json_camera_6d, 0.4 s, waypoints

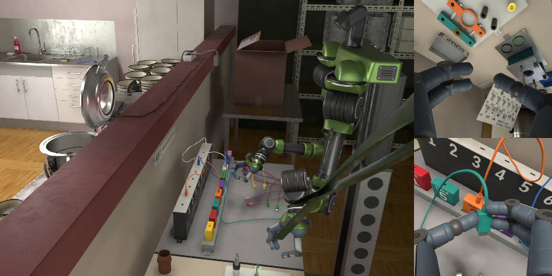R 132 191 1907, -87 49 6, -31 -64 71, 8, tips 0 -13 126, 12 11 129, -12 14 131. L 225 364 1206, -40 89 22, 52 42 -75, 25, tips 0 22 129, 12 -20 131, -12 -20 131. Base. Camera 1097, 1 -92 -39
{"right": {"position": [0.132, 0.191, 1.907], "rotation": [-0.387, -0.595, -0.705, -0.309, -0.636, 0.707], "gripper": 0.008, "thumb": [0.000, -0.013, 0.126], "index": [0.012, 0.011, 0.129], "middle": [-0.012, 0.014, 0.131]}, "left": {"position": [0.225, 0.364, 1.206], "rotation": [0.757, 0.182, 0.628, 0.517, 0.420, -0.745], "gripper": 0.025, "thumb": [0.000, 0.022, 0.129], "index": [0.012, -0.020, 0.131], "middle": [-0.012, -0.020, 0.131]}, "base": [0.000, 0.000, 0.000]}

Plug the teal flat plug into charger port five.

{"right": {"position": [0.019, 0.133, 1.946], "rotation": [-0.125, -0.798, -0.590, 0.033, -0.598, 0.801], "gripper": 0.000, "thumb": [0.000, 0.000, 0.119], "index": [0.012, 0.001, 0.124], "middle": [-0.012, 0.001, 0.124]}, "left": {"position": [0.224, 0.364, 1.207], "rotation": [0.757, 0.182, 0.628, 0.518, 0.419, -0.746], "gripper": 0.025, "thumb": [0.000, 0.021, 0.130], "index": [0.012, -0.021, 0.131], "middle": [-0.012, -0.021, 0.131]}, "base": [0.000, 0.000, 0.000]}
